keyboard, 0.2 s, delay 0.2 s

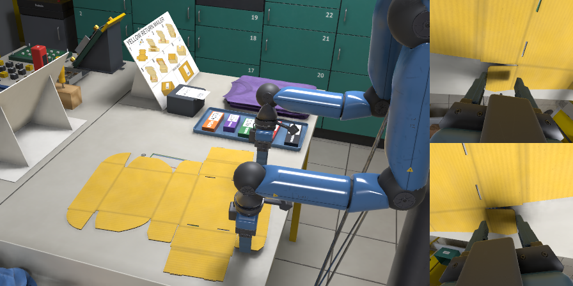R 165 841 1275, -5 97 -24, 19 25 95, 62. L 103 841 950, 4 97 24, 18 -24 95, 62. Base. Camera 877, 1 51 86, 100 -2 0

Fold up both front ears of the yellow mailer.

R> a1 r10 s1 k5 j1 x2 L> d1 r10 w1 i5 l1 x2
